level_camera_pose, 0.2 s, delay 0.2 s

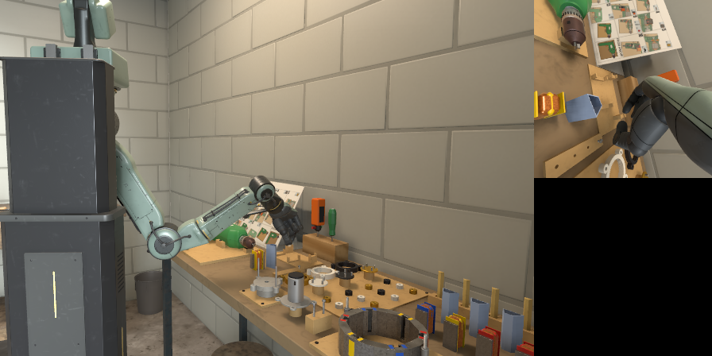R 97 347 1287, 42 91 -5, 26 -7 96, 9, tips 22 36 128, 24 76 130, 7 53 90, -14 48 80. Base. Camera 431, 0 9 100, 100 -1 0
R524587572542591495526493596009t500500500i500500500m500500500r500500500 B500500500

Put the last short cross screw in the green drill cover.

R531587563543590494526494596009i499500501
